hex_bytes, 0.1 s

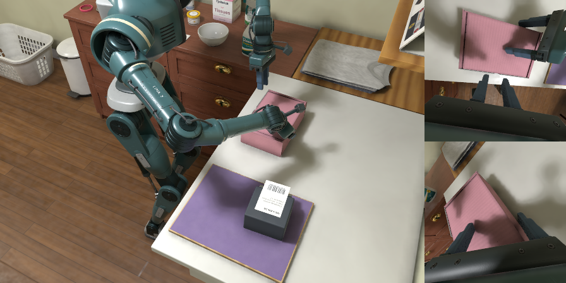R 239 953 974, 33 73 60, 60 33 -73, 92. L 167 855 1083, 6 98 -18, -52 -12 -84, 28. Base. Camera 1027, -1 73 69, 100 1 0

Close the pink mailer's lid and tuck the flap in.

8008008008008008002A784C7A67D88647767F2BDB800800800
